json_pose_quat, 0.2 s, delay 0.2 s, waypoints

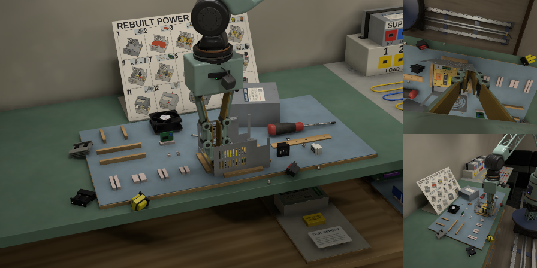R 746 602 80, 0 0 -100, 41 91 0, 12. Base. Camera -236 1515 816, 66 -59 -46, -68 -74 -3
{"arm": {"position": [0.746, 0.602, 0.080], "rotation": [0.000, 0.207, 0.978, 0.001], "gripper": 0.012}, "base": [0.000, 0.000, 0.000]}

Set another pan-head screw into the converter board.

{"arm": {"position": [0.752, 0.599, 0.101], "rotation": [-0.001, 0.210, 0.978, -0.003]}, "base": [0.000, 0.001, 0.000]}
